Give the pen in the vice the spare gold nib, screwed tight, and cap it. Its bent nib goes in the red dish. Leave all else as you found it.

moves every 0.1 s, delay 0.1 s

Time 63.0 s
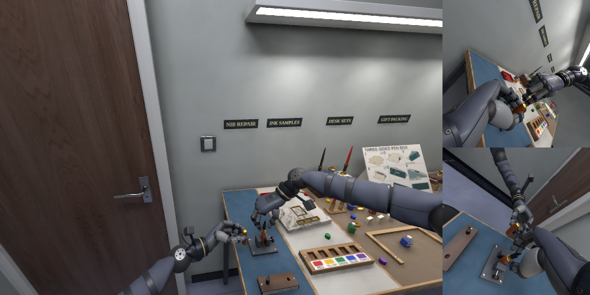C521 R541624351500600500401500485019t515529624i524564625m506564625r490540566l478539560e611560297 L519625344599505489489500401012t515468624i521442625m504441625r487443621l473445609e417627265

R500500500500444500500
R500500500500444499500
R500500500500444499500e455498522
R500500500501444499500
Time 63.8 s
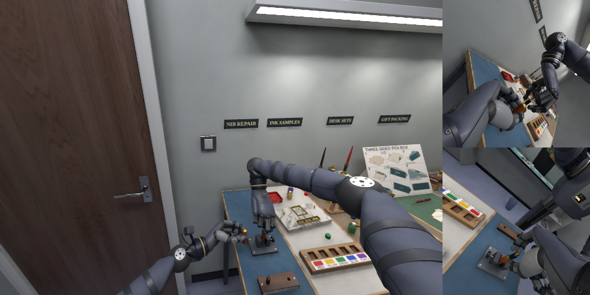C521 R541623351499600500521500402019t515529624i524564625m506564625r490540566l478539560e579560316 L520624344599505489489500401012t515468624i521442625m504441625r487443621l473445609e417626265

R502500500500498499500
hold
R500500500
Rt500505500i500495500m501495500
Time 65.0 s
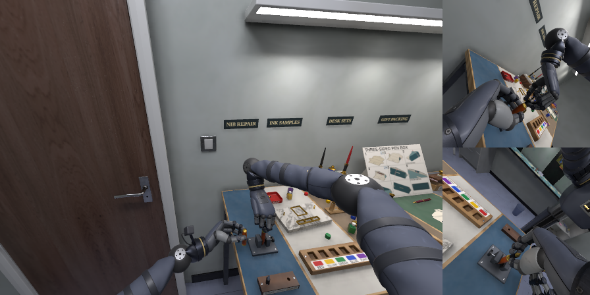C521 R541623351500600500527500404006t515534625i524555626m507556626r490540566l478539560e578560316 L520625344599505489489500401012t515468624i521442625m504441625r488444621l473445609e417627265

R500500501500516500500t501513496i499498498m499496498r500500497
R500500500500528500500l501500497
R500500499500541500500t500510497i499495498m500495498r500500497l501500497e523502491 Lr500501500
R501500499500550500500r500500497
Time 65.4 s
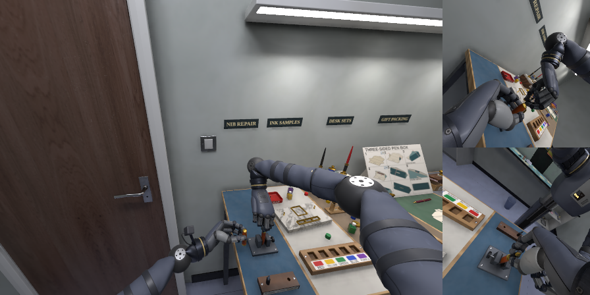C521 R541623351500600500503500400003t515537624i524555626m506555625r490540564l479539558e581561315 L520625344599505489489500401012t515468624i521442625m504441625r488444621l473445609e418627264

R500500499500555500500t501511497i498494498r500500497l500500498
R500500499501556500500t501512496m500495498r500500497l500500498e545499477
R500500499501556501500t501513496l500500498
R500500499500556501500t502513495m500494497r500501497l500501498e544495469
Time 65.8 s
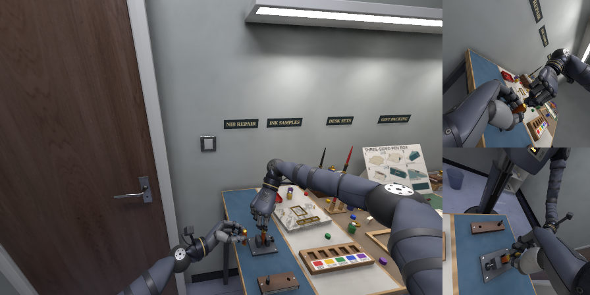C521 R541624352501600500431501428002t515537624i524555625m506555625r490540560l479539555e597562308 L519625344599505489489500401012t515468624i521442625m504441625r488443621l473445609e417627264

R499500499500556501500t502513496l500501498
R499500499500554500500
R499500499501547500500r500501499l500501499e524486474
R499500500501540500500
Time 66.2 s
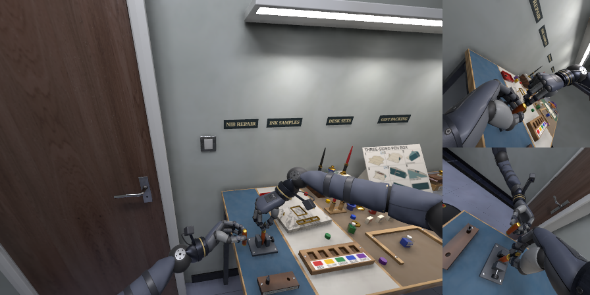C521 R541624351501600499400501502002t515537624i524555626m506555625r490541558l479540552e614560295 L519625344599505489489500401012t515468624i521442625m504441625r488443621l473445609e417627265

R499500500500537500500e509482486
R499500500500534501500r499501499l500501499
R499500500500532501500e503491494
R499500500500531500500e503502497
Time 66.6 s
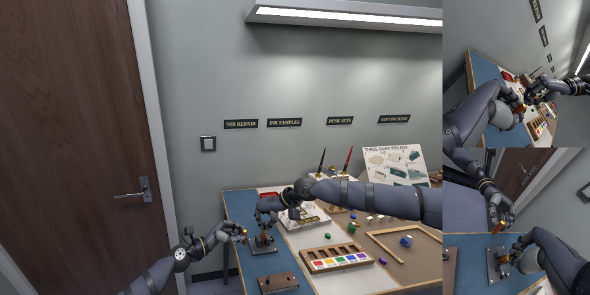C521 R541623351500600500417500555002t515537624i524555626m506555625r490542557l478541551e618552288 L519624344599505489489500401012t515468624i521442625m504441625r488443621l473445609e417626265

R499500500500532499500e501510501
R499500500500536499500e499517505
R499500501500538500500
R499500501500543500500
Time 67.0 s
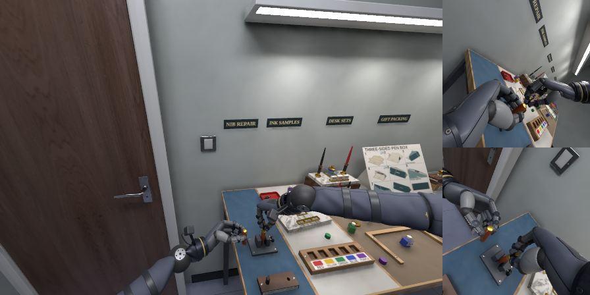C521 R541624351500600500453501588002t515537624i524555626m506555625r490542556l478542551e619556288 L519625344599505489489500401012t515468624i521442625m504441625r488443621l473445609e417627265

R499500501500549499500
R499500502500553499500
R499500502500555499500
R500500502500556499500e457499533
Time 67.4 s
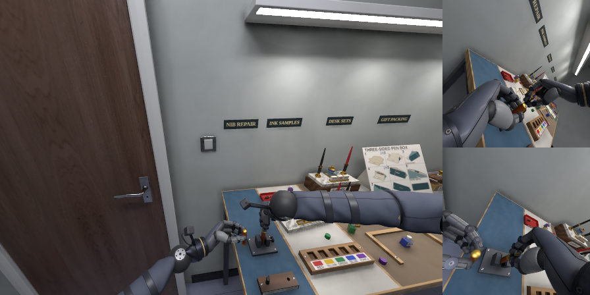C521 R541624351499600499520501598002t515537624i524555626m506555625r490542556l478542551e610557298 L519625344599505489489500401012t515468624i521442625m504441625r488443621l473445609e417627265

R500500502500557499500
R500500502500557499500e457501525
R500500501499556499500e456488520
R500500501499556499500e456476515
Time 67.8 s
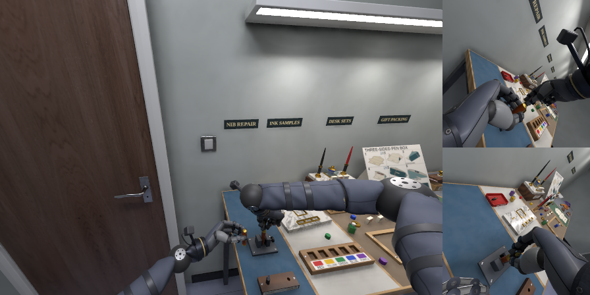C521 R541624351499600500586501550002t515537625i524555625m506555625r490542556l478542551e593557310 L520625344599505489489500401012t515468624i521442625m504441625r488443621l473445609e418627265

R501500501500556499500e460479511
R501500501500544499500e474489506
R501500501499522500500
hold
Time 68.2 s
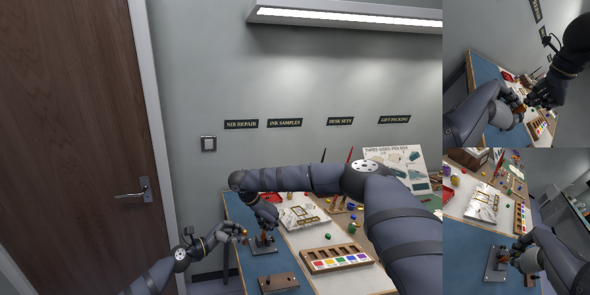C521 R541624351500600501597500477002t515537624i524555625m506555625r490542556l478542551e578549315 L520625344599505489489500401012t515468624i521442625m504441625r488443621l473445609e418627265

R501500500
R501500500500500499500
hold
hold
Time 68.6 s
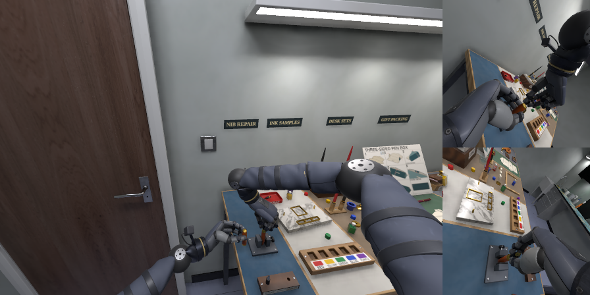C521 R541624351500600500596500472002t515537624i524555625m506555625r490542556l478542551e577549315 L520625344599505489489500401012t515468624i521442625m504441625r488443621l473445609e418627265

Rt501511496i499495498m500496498r500501500l500500501
R501500500499499500500t501504498i500501499m500501499r500500502
Rt501495500i500507500m500507500r500499505l501499504
R501500500500498500500t500492500i500509500m500509500r500498509l501498505
R501499500500497500500t500492500i500508500m500509500
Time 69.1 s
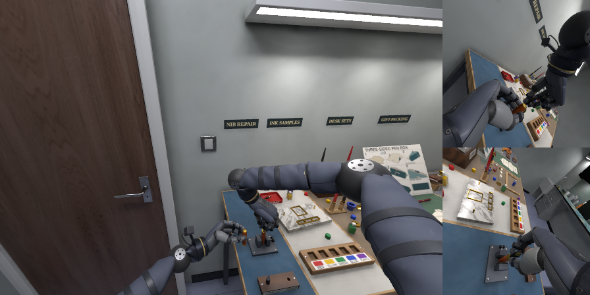C521 R541624351500600500596500472006t515536624i524557625m506557625r490542558l478542552e577549315 L520625344599505489489500401012t515468624i521442625m504441625r488443621l473445609e418627265

R500499500499494500500t500495500i500504500m500504500 Lt501489497
R500500500499484500500t500499500l500500502
R500500500500472500500
R500500499501459500500l500500502e516488492
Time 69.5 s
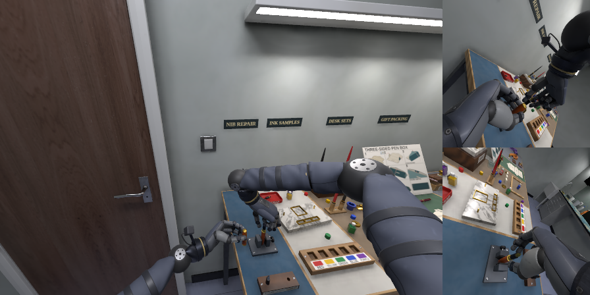C521 R541624351500600500599500485021t515529624i524565625m506565625r490540566l478540557e578549314 L520625344599505489489500401012t515468624i521442625m504441625r488443621l473445609e417627264

R500499499500450500500
R500499499500446500500
R500500500500445500500l501499501e537493481
R500500500500444500500e544504477
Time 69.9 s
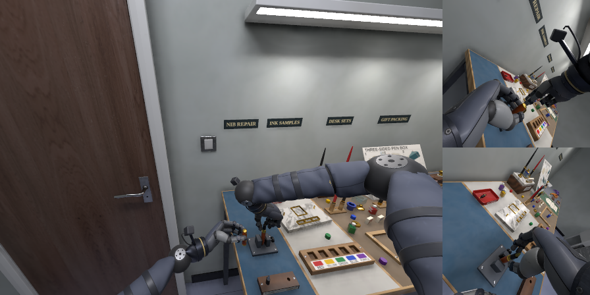C521 R541624351500600500585500552020t515529624i524565625m506565625r490540566l478540559e588545310 L520625344599505489489500401012t515468624i521442625m504441625r488443621l473445609e418627265

R500500500500444500500
R501500499500445500500e549518468
R501500499500446500500
R501500500501451501500
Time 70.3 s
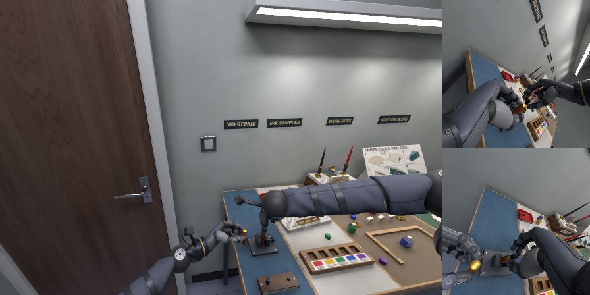C521 R541624351500600499518501598020t515529624i524565625m506565625r490540566l479539559e607548298 L519625344599505489489500401012t515468624i521442625m504441625r488443621l473445609e417627264

R500500501500456501500
R500500501499460500500
R500500501500464501500
R501500501500468501500
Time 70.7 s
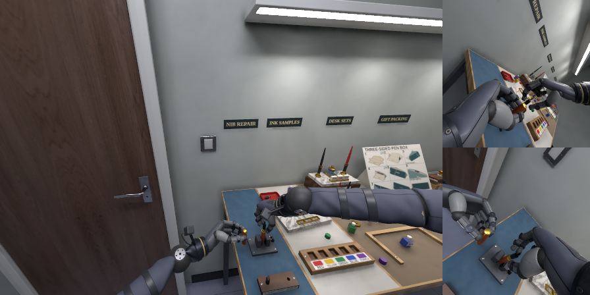C521 R541624351501600499451501587020t515529624i524565625m506565625r490540566l479539559e618552289 L519625344599505489489500401012t515468624i521442625m504441625r488443621l473445609e417627265

R501500501500469500500
R501499501500467500500
R500500500500466500500
R499500500500466500500
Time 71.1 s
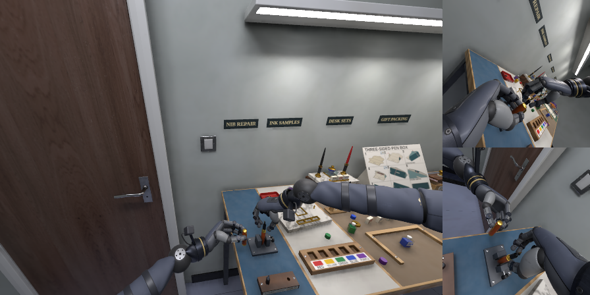C521 R541624351501600499416501555020t515529624i524565625m506565625r490540566l479539559e619554289 L519625344599505489489500401012t515468624i521442625m504441625r488443621l473445609e417627265

R499500499500463500500
R500500499500457501500
R500500500500451501500e475508525
R499500500500447500500
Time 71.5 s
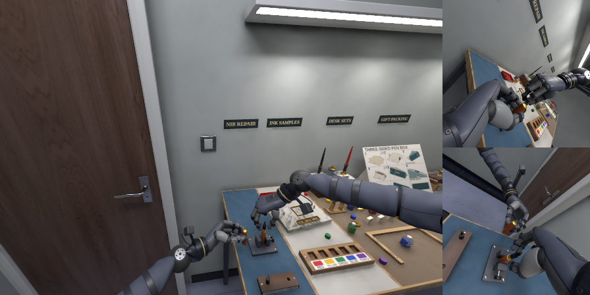C521 R541624351500600500400500502020t515529624i524565625m506565625r490540566l479539559e614560295 L519625344599505489489500401012t515468624i521442625m504441625r488443621l473445609e417627265

R499499500501445500500e460503532
R499500500500445500500
R500500500500444499500e454502527
R501501500501444499500
